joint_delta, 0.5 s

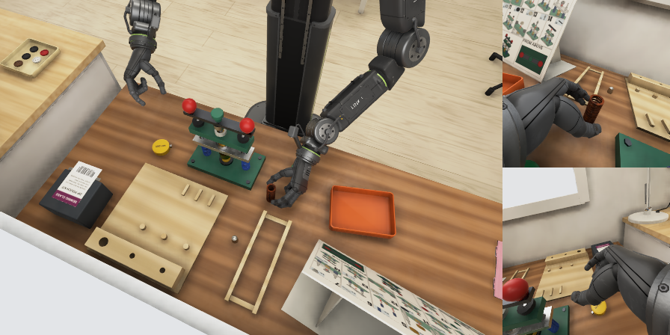R joints -8 47 -18 124 16 -40 92, 470 -192 207, 36 68 -64, 88 -47 0, 29, tips 13 10 104, 13 68 105, 5 36 62, -8 33 56, -18 32 50. L joints 2 27 -32 85 -29 -19 127, 521 160 40, 49 -65 -58, -80 -60 0, 45, tips 13 -10 105, 20 -68 105, 5 -68 105, -8 -34 55, -18 -33 50. Torso joints 822. Base. Camera 850 268 798, -43 -22 -87, -41 91 -3

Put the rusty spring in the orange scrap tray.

R500500500500500500500501t500500500i500500500m500500500r500500500l500500500 L500499500500500500500469t500486500i500516500m500516500r500500500l500500500 B500500500
